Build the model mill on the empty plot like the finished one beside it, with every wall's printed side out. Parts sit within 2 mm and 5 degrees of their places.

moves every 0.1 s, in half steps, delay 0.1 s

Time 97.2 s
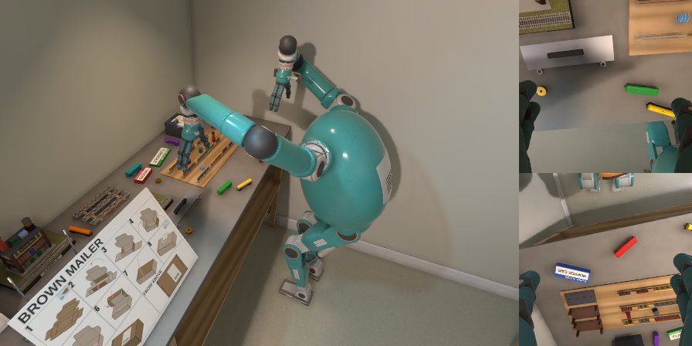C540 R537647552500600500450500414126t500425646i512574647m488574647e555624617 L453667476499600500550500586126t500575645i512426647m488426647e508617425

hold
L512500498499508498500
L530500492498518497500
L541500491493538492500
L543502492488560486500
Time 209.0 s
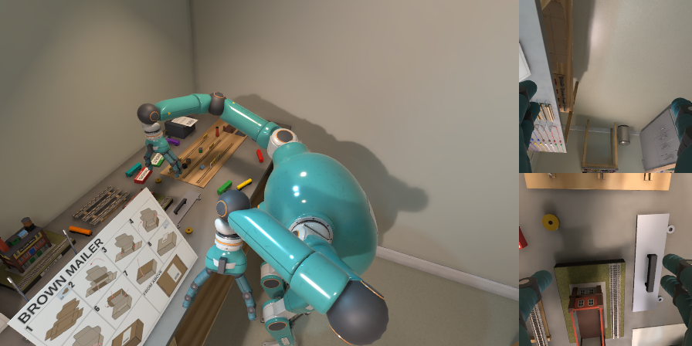C540 R424689486508600496593491465105t500439646i512560647m488561647e475644543 L486668336489588453597500477126t500575645i512426647m488426647e544618308

R554508621t500507500i500495500m500490500e590494582
R554508621503502501500t500506500i500492500m500492500e596490572
R554508621t500506500i500495500e600490563
R554508621501502502500t500506500i500492500m500492500
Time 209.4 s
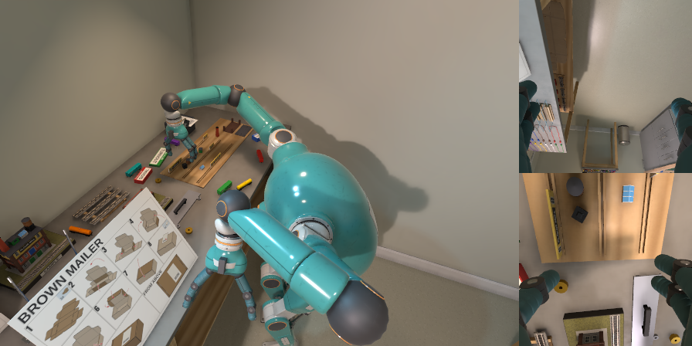C540 R435691513507600497593493464089t500447646i512553647m488552647e496642559 L486668336489588453597500477126t500575645i512426647m488426647e544619308

R554506621501502502500t500506500i500490497m500490497
R554506621t500506498i500488493m500488493
R554506621503502501500t500507496i500488489m500488489
R554506621502502503500t500507493i500494493m500495493
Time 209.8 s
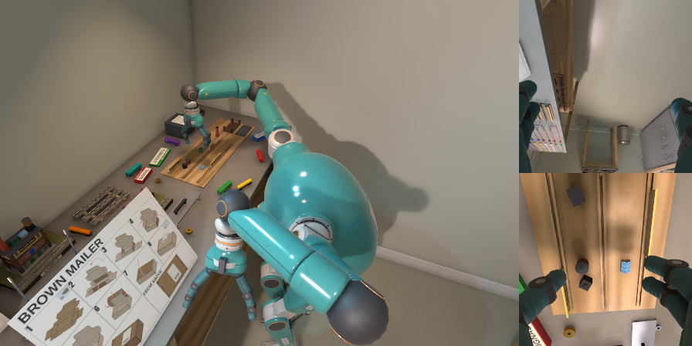C540 R447692540505600497593494463069t500454645i512540642m488540642e517641567 L487668336489588453597500477126t500575645i512426647m488426647e544618308

R555506623502502503500t500507492i500497494m500497494
R554508621t500505492
R554508621504500503500t500503495i500499498e564494500
R554508621t500502500i500499500m500499500e555498499
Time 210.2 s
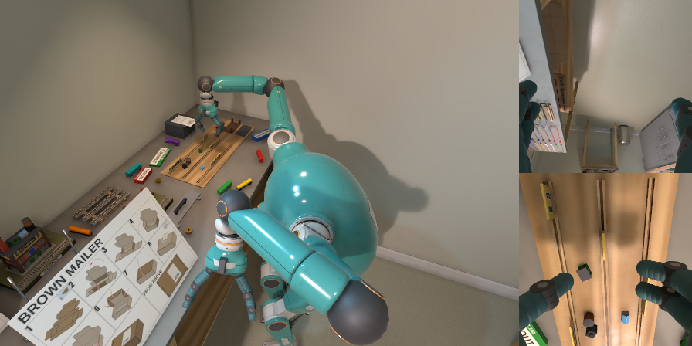C540 R459694566503600498592496462055t500463636i512535635m488535635e534638568 L487668336489588453597500477126t500575645i512426647m488426647e544618308

R554506621502502503500t500503503i500496499m500496499e543500499
R554506621t500500499i500501500m500501500
R553506619i500501500m500501500
R550510614503502501500t500499497
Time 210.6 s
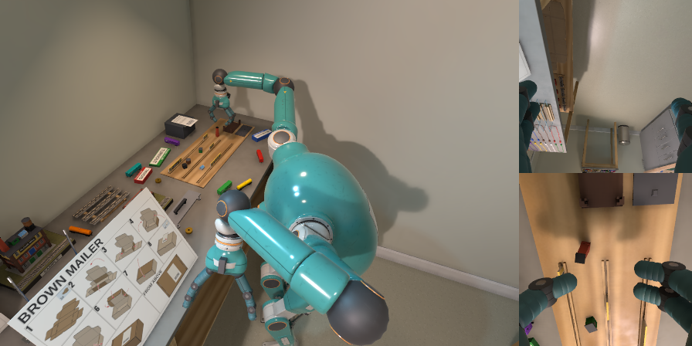C540 R470696593501600498592498461052t500465636i512534634m488534634e541638568 L487668336489588453597500477126t500575645i512426647m488426647e544618308

R544518599
R536526581503500501500
R521538546
R506544515
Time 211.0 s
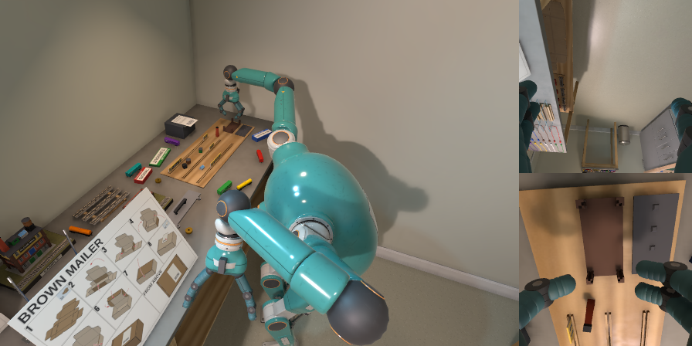C540 R479700613500600499592499460054t500464634i512535635m488535635e539638568 L487668336489588453597500477126t500575645i512426647m488426647e544618308

R498530501
hold
hold
hold
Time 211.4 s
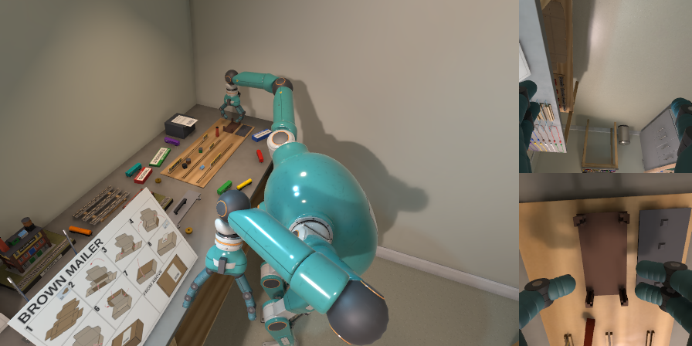C540 R479705614500600500592500460054t500464634i512535635m488535635e539639568 L487668336489588453597500477126t500575645i512426647m488426647e544618308

R500510500501500502500
R498524501
R498540501
R498550501e493512504
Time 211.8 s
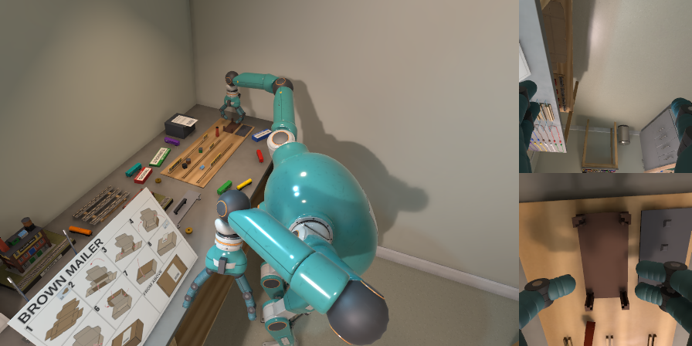C540 R479709614500600500592500460054t500464634i512535635m488535635e538639568 L487668336489588453597500477126t500575645i512426647m488426647e544618308

R500546500
R500536500
R500520500502500499500
R500506500
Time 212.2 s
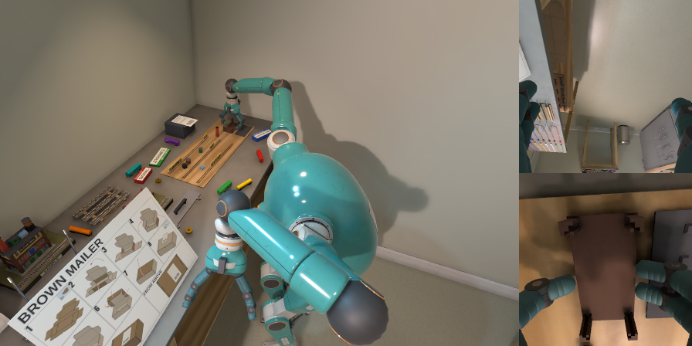C540 R479718614500600500592500460054t500464634i512535635m488535635e537640569 L487668336489588453597500477126t500575645i512426647m488426647e544618308

hold
Rt500501500i500499500m500499500
Rt500505498i500496499m500496499
hold
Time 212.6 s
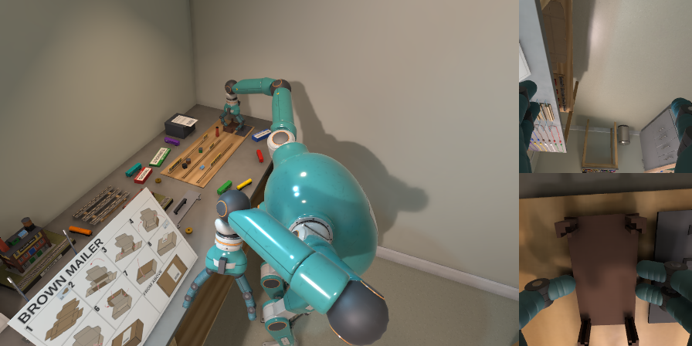C540 R479718614500600501592500460053t500465633i512535634m488535634e537640569 L487668336489588453597500477126t500575645i512426647m488426647e544618308

Rt500504499
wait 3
R500502500
R500500500
hold
R500500500t500502499
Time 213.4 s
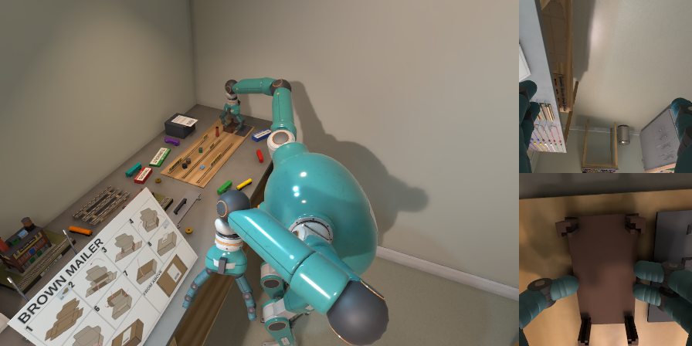C540 R479718614500600501592500460048t500467633i512532634m488533634e537640569 L487668336489588453597500477126t500575645i512426647m488426647e544618308

R500498500
R500496500
R500494500t500503499i500498499m500498499
R500488500t500504499i500497499m500497499
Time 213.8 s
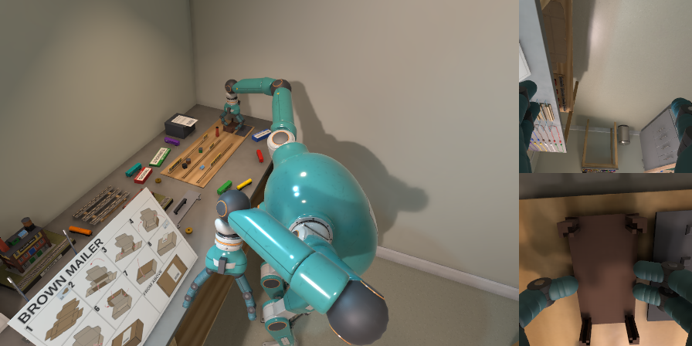C540 R479717614500600501592500460049t500467632i512532634m488532634e537640569 L487668336489588453597500477126t500575645i512426647m488426647e544618308

R500478500
R499460498t500505498i500496498m500496498
R495444491t500506498
R483438461i500495498m500495498
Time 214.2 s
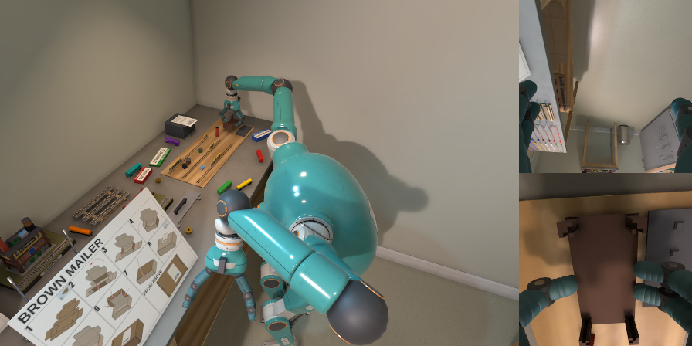C540 R479709613500600501592500460049t500467632i512533633m488533633e539639568 L487668336489588453597500477126t500575645i512426647m488426647e544618308

R468444426e519494496
R455460399t500507497e515498498
R451478388
R449492384
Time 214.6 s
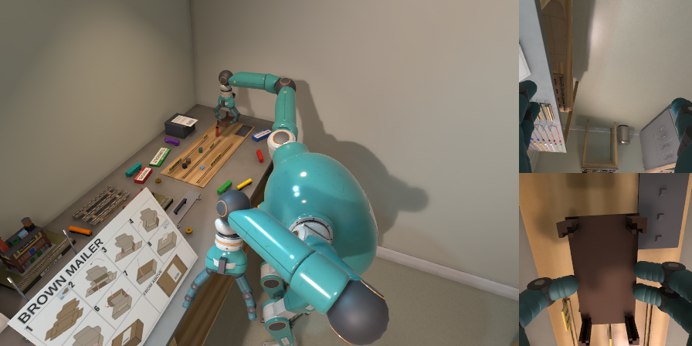C540 R470699593500600501592501460049t500467632i512533633m488533633e542638568 L487668336489587453597500477126t500575645i512426647m488426647e544618308

R448498383
R447496381498498501500
R448496383
R447496381
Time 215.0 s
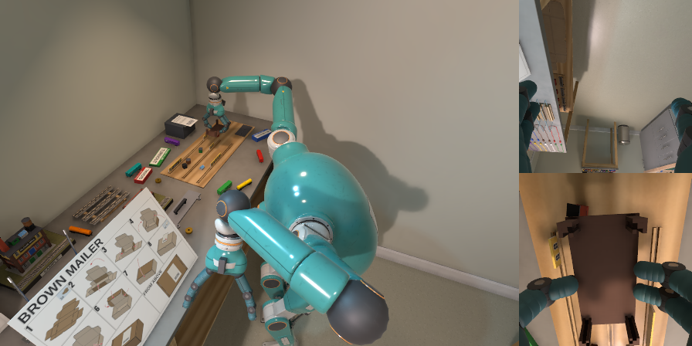C540 R459699567500600501592501461049t500467632i512533633m488533633e535638568 L487668336489588453597500477126t500575645i512426647m488426647e544618308

R448496383
R448496383497498499500
R448496383
R448496383
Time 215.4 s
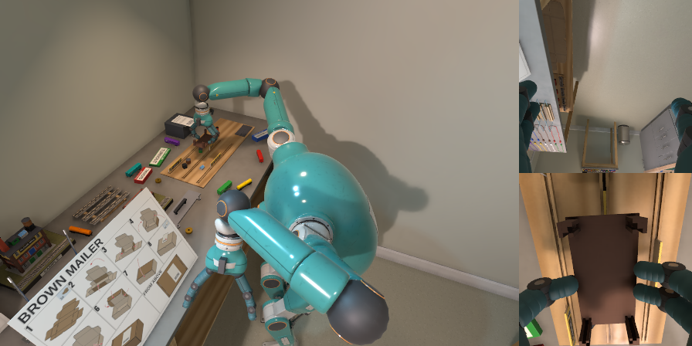C540 R448698541500600500592500462049t500467632i512533633m488533633e519641567 L487668336489588453597500477126t500575645i512426647m488426647e544618308

R448496383e404514476
R447496381500498500500e401510466
R447496381e400508457
R449498384e402508447
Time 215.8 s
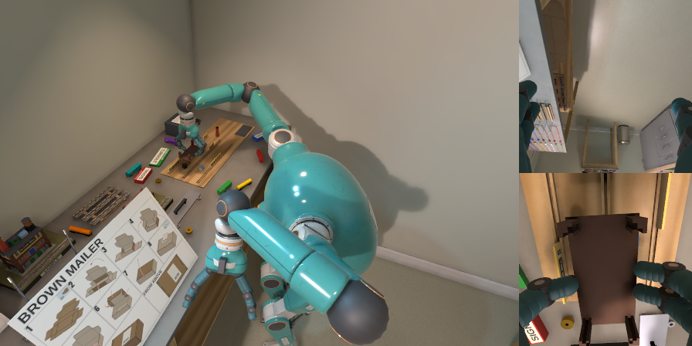C540 R437697515500600501593500463049t500467632i512533633m488533633e497643560 L487668336489588453597500477126t500575645i512426647m488426647e544618308

R448496383498498501500
R448496383
R447494381
R448496383
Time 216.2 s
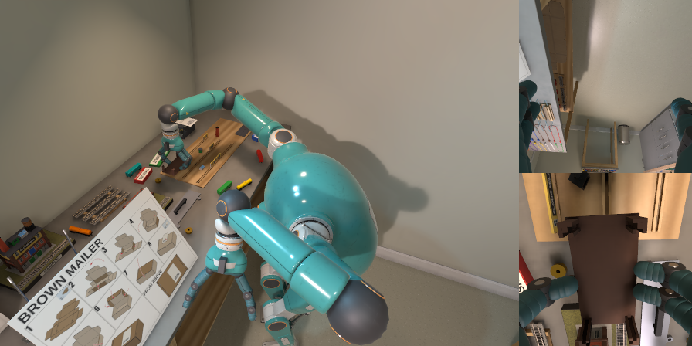C540 R426696489501600500593500463049t500467632i512533633m488533633e476645545 L487668336489587453597500477126t500575645i512426647m488426647e544618308

R449496384498498501500
R450496386e437496400
R452496390
R457500403
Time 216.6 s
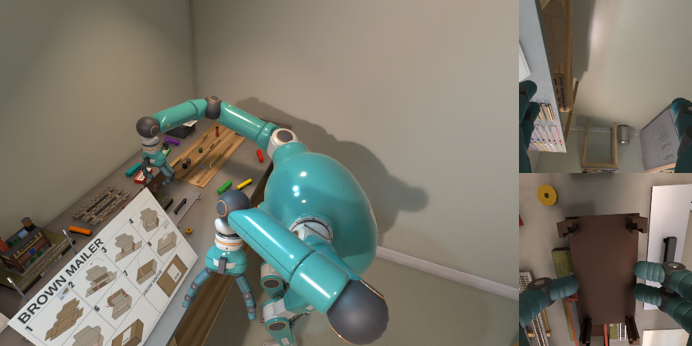C540 R415695464501600500593499464049t500467632i512533633m488533633e462645523 L487668336489587453597500477126t500575645i512426647m488426647e544618308

R466506423
R477514447
R486522467
R492516486
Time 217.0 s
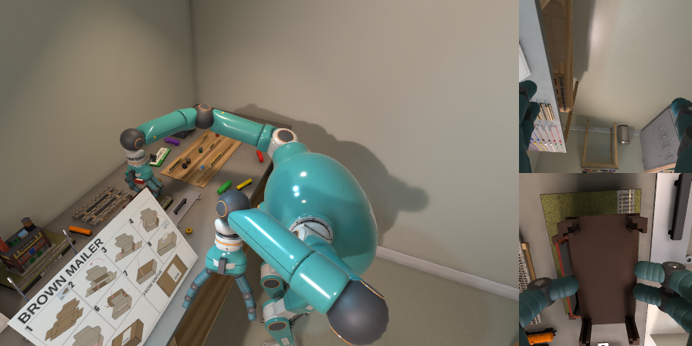C540 R409698451501600500593499464049t500467632i512533633m488533633e457647509 L487668336489588453597500477126t500575645i512426647m488426647e544618308

hold
hold
hold
R493502499
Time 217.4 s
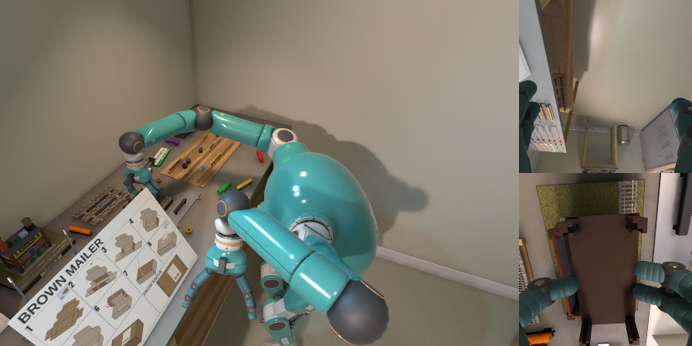C540 R409699451500600500593500464049t500467632i512533633m488533633e457647509 L487668336489588453597500477126t500575645i512426647m488426647e544618308

R485504502
R476506502501498497500
R471506502
R478510501499500498500
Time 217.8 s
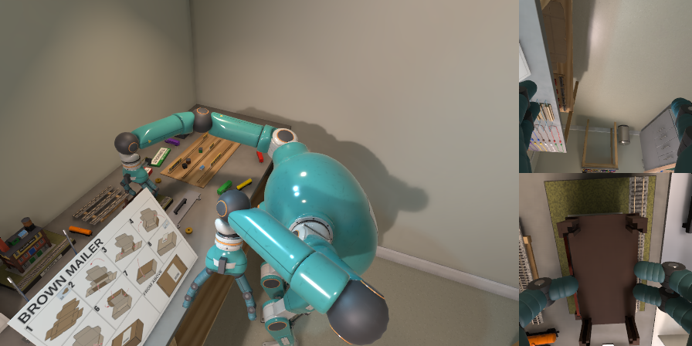C540 R404700451502600500594498465049t500467632i512533633m488533633e456648505 L487668336489588453597500477126t500575645i512426647m488426647e544618308

R487512501
hold
hold
hold
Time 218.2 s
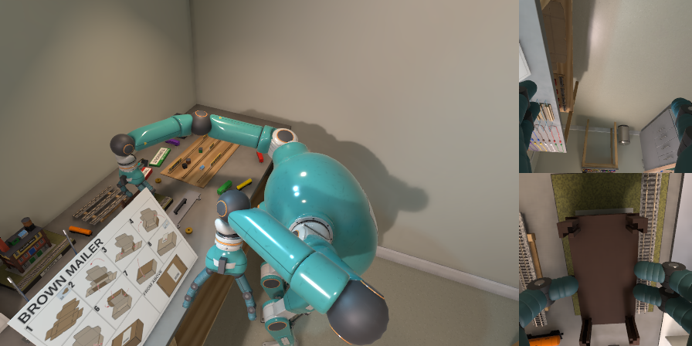C540 R403701451502600499594498465049t500467632i512533633m488533633e455649504 L487668336489588453597500477126t500575645i512426647m488426647e544618308

R500502500t500505500i500496500m500496500
Rt500497507i500506508m500506508
Rt500479514i500523514m500523514
R500504500t500465513i500533513m500533513
Rt500467507i500529506m500529506
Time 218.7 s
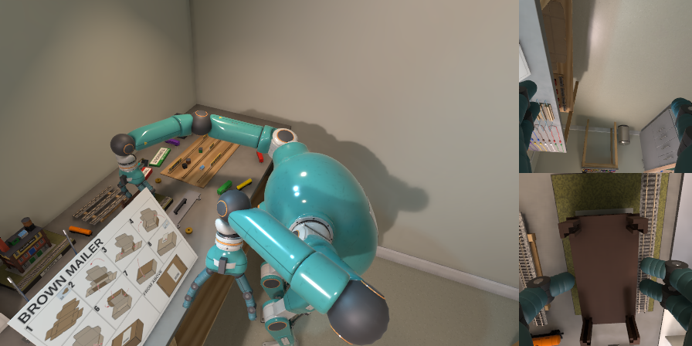C540 R403702451502600499594498465087t500449645i512553646m488553646e455650504 L487668336489588453597500477126t500575645i512426647m488426647e544618308

hold
Rt500490499
Rt500495499i500506499m500506499
Rt500498500
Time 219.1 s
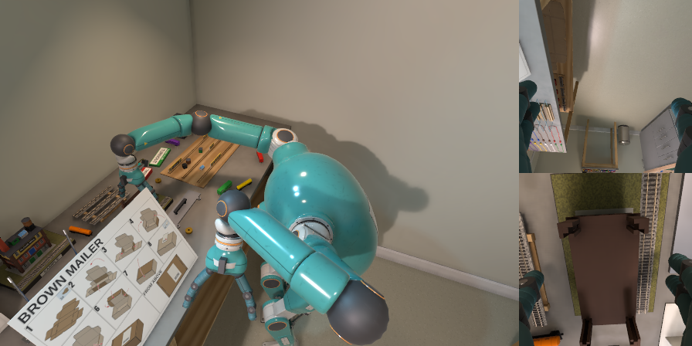C540 R403702451502600499594498465126t500427646i512570647m488570647e455650504 L487668336489588453597500477126t500575645i512426647m488426647e544618308

Rt500498500m500504500
R500494500
R500482500
R500468500
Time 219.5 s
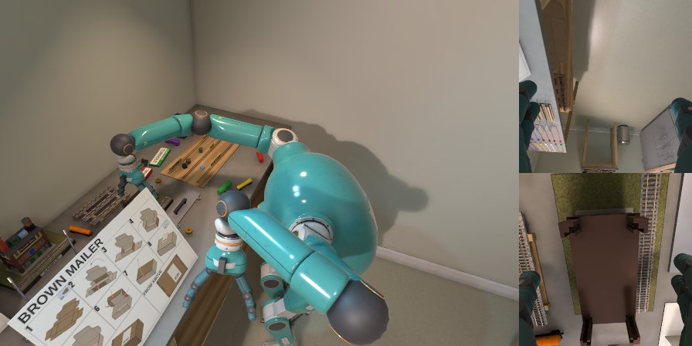C540 R403700451502600499594498465126t500425646i512574646m488574647e455649504 L487668336489588453597500477126t500575645i512426647m488426647e544618308

R500454500
R509448511t500505500i500494501m500495500
R526450534
R541466557t500511499i500488500m500489499
